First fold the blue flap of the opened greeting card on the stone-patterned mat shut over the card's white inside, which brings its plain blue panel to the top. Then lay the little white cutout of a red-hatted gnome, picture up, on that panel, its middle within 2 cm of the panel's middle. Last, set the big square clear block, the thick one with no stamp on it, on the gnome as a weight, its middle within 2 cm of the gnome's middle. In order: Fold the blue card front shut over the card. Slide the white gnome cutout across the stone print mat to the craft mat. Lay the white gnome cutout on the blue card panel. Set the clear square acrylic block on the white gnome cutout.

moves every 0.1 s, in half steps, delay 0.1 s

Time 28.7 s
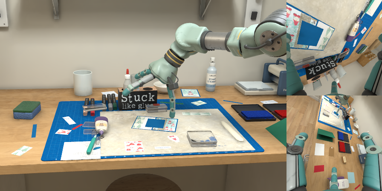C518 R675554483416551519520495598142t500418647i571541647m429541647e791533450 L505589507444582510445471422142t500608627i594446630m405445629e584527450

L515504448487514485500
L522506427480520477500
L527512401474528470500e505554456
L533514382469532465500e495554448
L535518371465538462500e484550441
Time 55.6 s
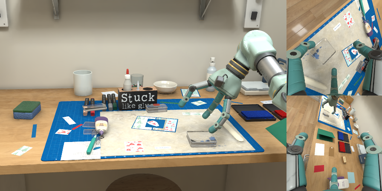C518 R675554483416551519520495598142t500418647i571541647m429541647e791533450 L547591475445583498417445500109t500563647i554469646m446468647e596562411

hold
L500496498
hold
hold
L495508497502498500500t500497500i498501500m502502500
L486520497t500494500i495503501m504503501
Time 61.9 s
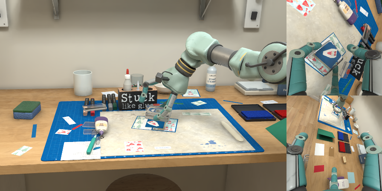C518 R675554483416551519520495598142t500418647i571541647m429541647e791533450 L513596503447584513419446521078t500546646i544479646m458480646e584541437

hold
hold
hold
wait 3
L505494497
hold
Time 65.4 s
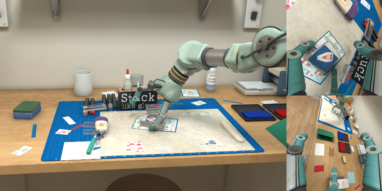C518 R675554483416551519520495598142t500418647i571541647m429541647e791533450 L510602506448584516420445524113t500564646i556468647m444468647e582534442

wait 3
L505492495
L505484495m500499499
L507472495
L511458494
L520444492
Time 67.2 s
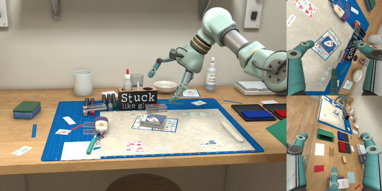C518 R675554483416551519520495598142t500418647i571541647m429541647e791533450 L524578502448584516420445524114t500565646i556467647m444467647e586547432

hold
hold
hold
hold
L498496500
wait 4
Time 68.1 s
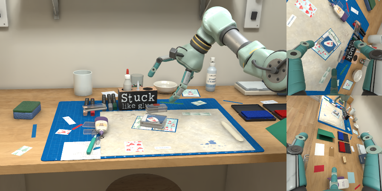C518 R675554483416551519520495598142t500418647i571541647m429541647e791533450 L524577502448584516420445524114t500565646i556467647m444467647e586547432

hold
hold
hold
hold
hold
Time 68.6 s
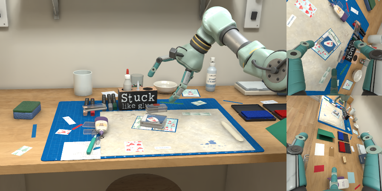C518 R675554483416551519520495598142t500418647i571541647m429541647e791533450 L524577502448584516420445524114t500565646i556467647m444467647e586547432

hold
hold
hold
hold
hold
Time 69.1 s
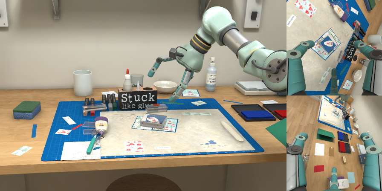C518 R675554483416551519520495598142t500418647i571541647m429541647e791533450 L524577502448584516420445524114t500565646i556467647m444467647e586547432

done
